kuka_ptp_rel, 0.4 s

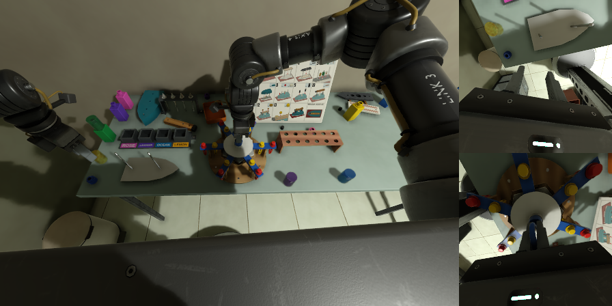R joints 102 8 -112 99 -68 9 -87, 496 -65 953, 0 1 -100, 100 -4 0, 7. L joints 126 59 -126 126 -77 12 -56, 409 400 1033, 0 0 -100, -48 -87 0, 44. Torso joints 764. Base. Camera 120 -4 1446, 54 -4 -84, -7 -100 0

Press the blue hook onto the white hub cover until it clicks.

R: PTP_REL {A1 0.02, A2 -0.15, A3 -0.03, A4 -0.11, A5 -0.08, A6 0.07, A7 -0.01}
R: GRIP(30.1)
L: PTP_REL {A1 0.00, A2 0.07, A3 -0.02, A4 -0.04, A5 -0.01, A6 -0.01, A7 -0.11}
